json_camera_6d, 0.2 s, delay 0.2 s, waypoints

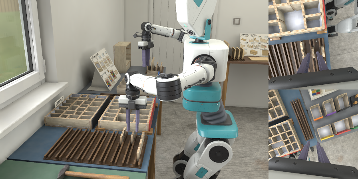R 82 -174 1872, 0 95 31, 61 -25 76, 30. L -7 193 1310, 0 95 32, 99 5 -14, 30. Base. Camera 666, 0 -95 -32
{"right": {"position": [0.082, -0.174, 1.872], "rotation": [-0.796, -0.189, 0.575, 0.605, -0.251, 0.756], "gripper": 0.030}, "left": {"position": [-0.007, 0.193, 1.310], "rotation": [0.148, -0.314, 0.938, 0.989, 0.048, -0.140], "gripper": 0.030}, "base": [0.000, 0.000, 0.000]}

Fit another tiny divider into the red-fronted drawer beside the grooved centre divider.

{"right": {"position": [0.081, -0.174, 1.872], "rotation": [-0.800, -0.185, 0.571, 0.600, -0.253, 0.759], "gripper": 0.030}, "left": {"position": [-0.008, 0.194, 1.311], "rotation": [0.147, -0.310, 0.939, 0.989, 0.049, -0.139], "gripper": 0.030}, "base": [0.000, 0.000, 0.000]}
